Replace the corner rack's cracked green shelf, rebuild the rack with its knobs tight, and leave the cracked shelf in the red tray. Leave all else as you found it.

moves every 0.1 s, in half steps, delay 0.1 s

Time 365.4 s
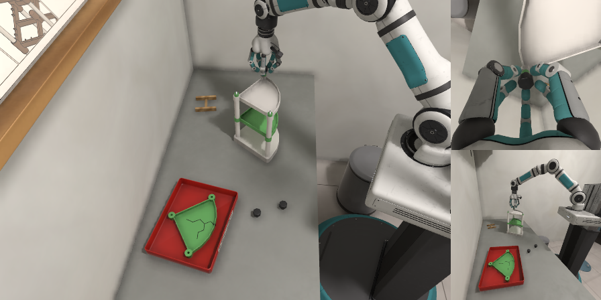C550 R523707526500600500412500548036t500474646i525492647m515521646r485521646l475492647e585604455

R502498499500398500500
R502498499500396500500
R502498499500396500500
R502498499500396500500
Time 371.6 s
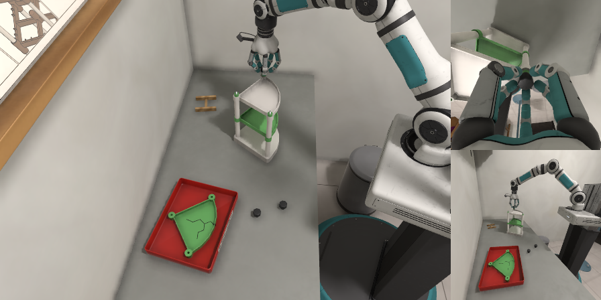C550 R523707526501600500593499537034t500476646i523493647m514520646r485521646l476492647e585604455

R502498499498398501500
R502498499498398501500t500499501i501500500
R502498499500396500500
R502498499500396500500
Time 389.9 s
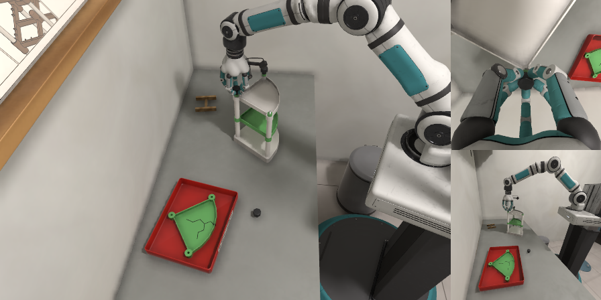C550 R495707497500600500405500469024t500480646i519493646m512516646r488516646l481493646e573605443

R502502499500604500500
R502502499500604500500
R502502499500604500500
R502502499500604500500
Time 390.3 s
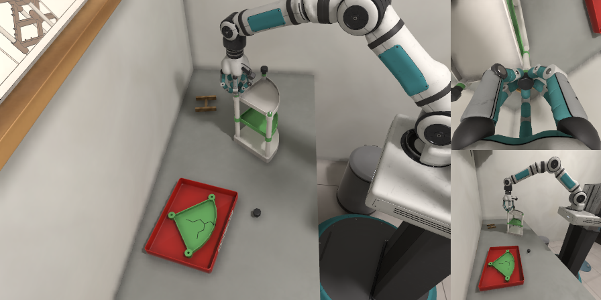C550 R495707497500600500411500545024t500480646i519493646m512516646r488516646l481493646e573605443

R502502499501606502500
R502502499501606502500i488506493
R502502499500604500500
R500502500498604501500
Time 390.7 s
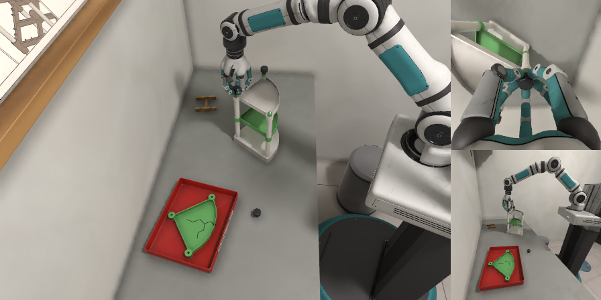C550 R495707497500600500468500595024t500480646i519494646m512516646r488516646l481493646e573605443

R502502499501604502500
R502502499501606502500
R502502499500606500500
R502502499500604500500
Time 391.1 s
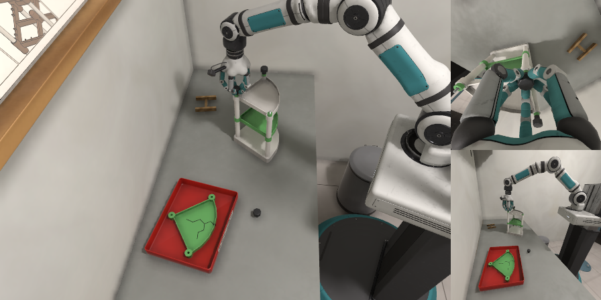C550 R495707497500600501535500594024t500480646i519494646m512516646r488516646l481494646e573605443

R502502499500604500500
R502502499500604500500
R502502499500604500500
R502502499501604502500
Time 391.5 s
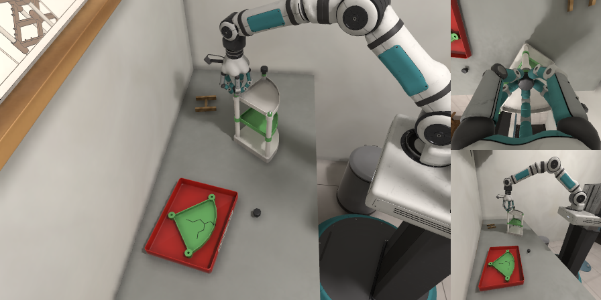C550 R495707497501600500594499533024t500481646i519494646m512516646r488516646l481494646e572606443

R502502499501586502500
R502502499500546500500
hold
hold
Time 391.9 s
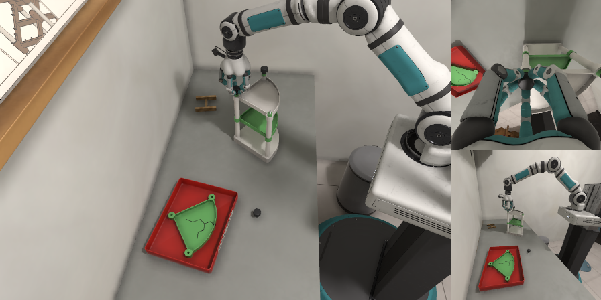C550 R495707497500600500599500485024t500481646i519494646m512516646r488516646l481494646e572606443

R502498499
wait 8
R502500499t500504498i494502497m496495497r504494497l506501498
R502502499t500501500i499500500m500499500r500499500l501500500
Rt500499500i501500500m500501500r500501500l499500500
R502502499500492500500r500501500
R502502499500456500500t500499499i501500499m500500499r499501499l499500499
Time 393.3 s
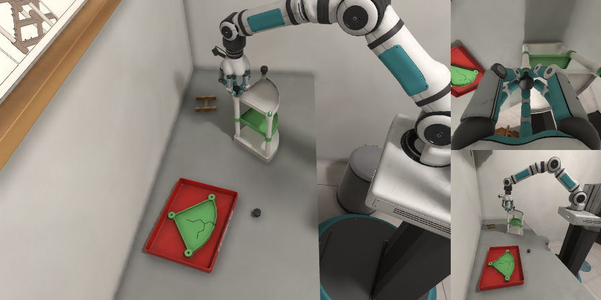C550 R495707497500600500599500486027t500479646i521494646m513518647r487518646l480494646e572605443

R503500501500416500500t500499500m501501500l499499500
R503498501500398500500t500496500i502498500m502502500r498502500l497499500
R503498501500396500500t500497500m502502499
R502498499500398500500i502499500m501501500
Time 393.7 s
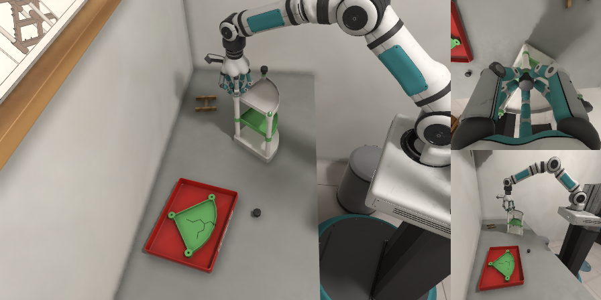C550 R495708497500600500593499536030t500478646i522494646m514519646r486519646l479493646e572606443

R502498499500398500500t500499500m501501500l498500500
R503496501498396501500t500499501i502500501r499501501
R503496501498396501500t500499501i502499501l498500501
R503498501500396500500t500499501
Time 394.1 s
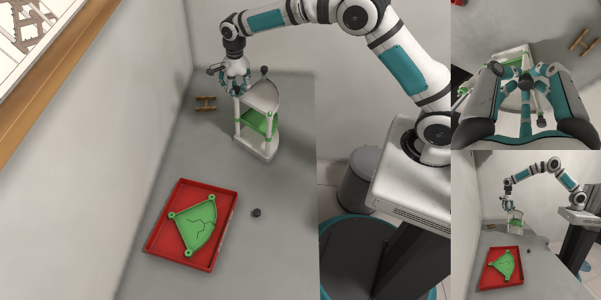C550 R495707497500600500542500591034t500475646i524493646m515521646r485520646l476493646e573605443

R503498501500396500500
R503498501500396500500
R503498501500396500500
R504498498500396500500
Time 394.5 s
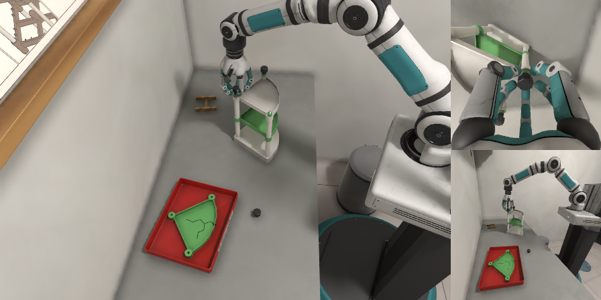C550 R495707497500600500465500594036t500474647i525492647m515521646r484521647l475492647e573605443

R502498499500396500500
R502496499500398500500
R503496501500398500500
R503498501500396500500
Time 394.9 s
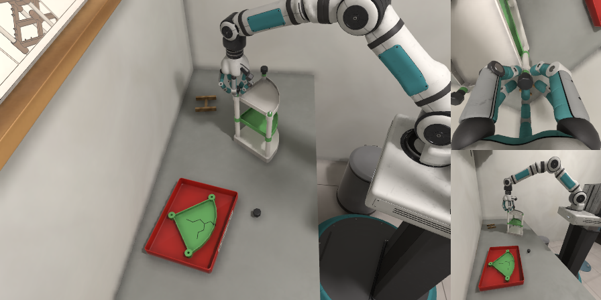C550 R495707497500600500406500534036t500474647i525492647m515521646r484521647l475492647e573605443

R503498501500396500500
R502498499500396500500
R502498499500396500500
R503498501500396500500
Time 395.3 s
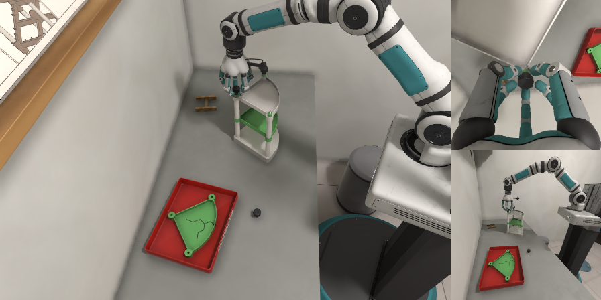C550 R495707497500600500409500458036t500474647i525492647m515521646r484521647l475492647e573605443

R503498501500396500500
R504498500500396500500
R504496498500396500500
R502496499500398500500
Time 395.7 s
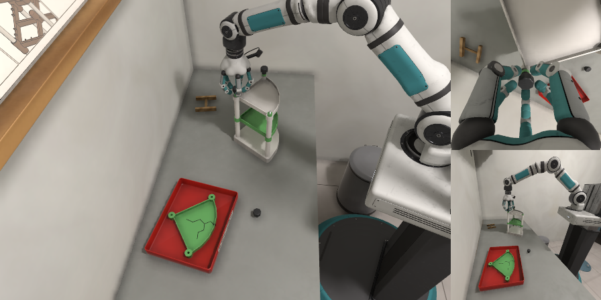C550 R495707497500600500465500406036t500474647i525492647m515521646r484521647l475492647e573605443

R502498499500398500500
R503498501500396500500
R503498501500416500500
R503498501500456500500
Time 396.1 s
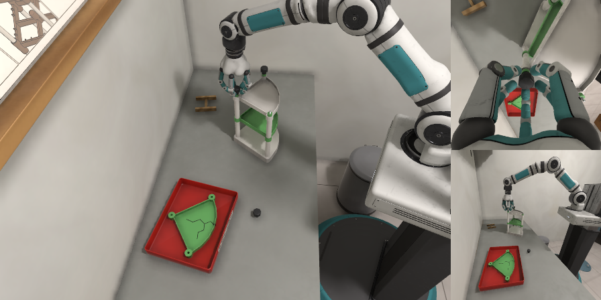C550 R495707497501600500539500408036t500474647i525492647m515521646r484521647l475492647e573605443

hold
hold
Rt500502500i499501500r502498500l502500500
Rt500505500i495502500m498497501r504495500l505501500
Rt500505500l505501500
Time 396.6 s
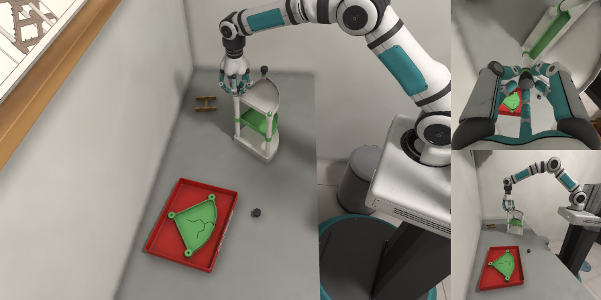C550 R495707497501600500550500413035t500474647i525492647m515521646r485520647l475492647e572605443

R502498499501510502500t500505500i495501500m497496500r504495499l505502500
R502498499501546502500t500504500i495501500m496495500r501498500l505502500
R503498501500582500500t500503498i495502497m497496497r504495497l505501497
R503498501500600500500t500507496i490504494m494492495r506490494l509502495
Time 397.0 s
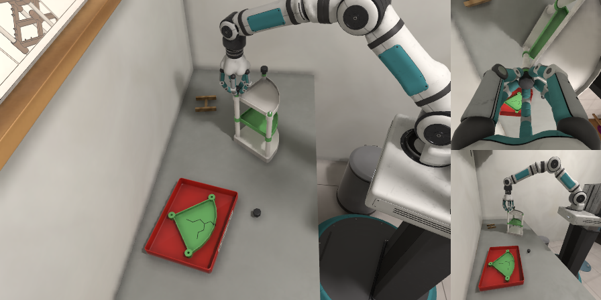C550 R495707497500600500536500407027t500479647i521493648m513518647r488517648l480494647e573605443

R502498499500604500500t500510494i486506492m492489492r509486491l513504492
R502498499500604500500i487505493r508487492l512504493
R502496499500604500500
R504496498501604502500
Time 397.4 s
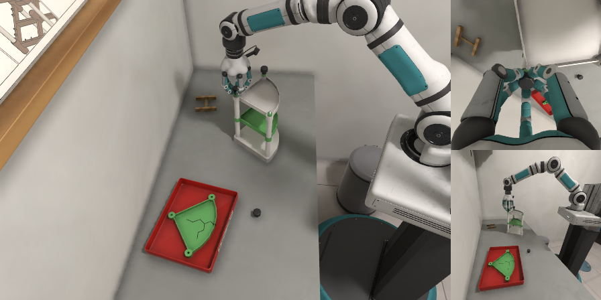C550 R495707497501600500462500408024t500480646i520493646m512517646r489516647l482494646e573605443

R504496498501604502500
R502496499498604501500
R502496499498604501500
R502496499500604500500
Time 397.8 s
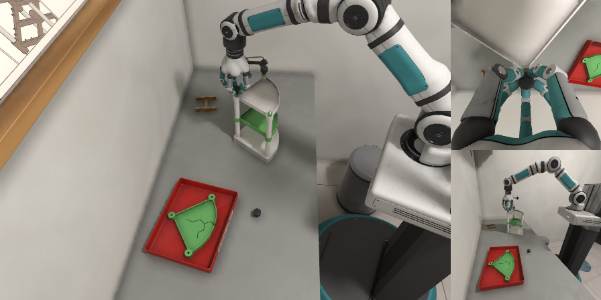C550 R495707497500600500408500461024t500480646i519493646m512517646r488516647l482494646e573605443

R502496499500602500500
R501496497500602500500
R501496497500604500500
R501496497501604502500
